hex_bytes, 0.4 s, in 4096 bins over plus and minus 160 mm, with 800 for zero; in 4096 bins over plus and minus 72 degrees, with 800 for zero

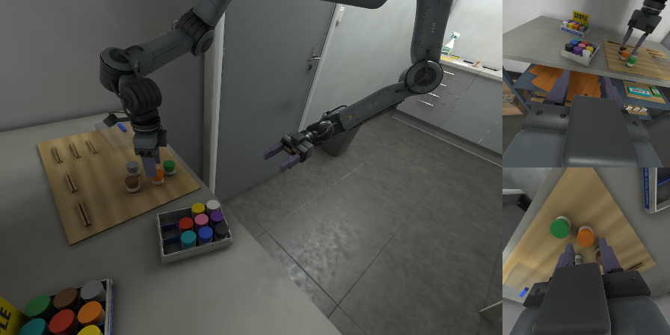R -218 454 511, 0 100 0, 13 0 -99, 48. L 135 424 559, -74 21 -64, -66 0 75, 60. Base. Camera 527, 9 63 77, 99 -14 0

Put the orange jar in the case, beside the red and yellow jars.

8007FF8CD8008008007DD8008008008008008005D9800800800
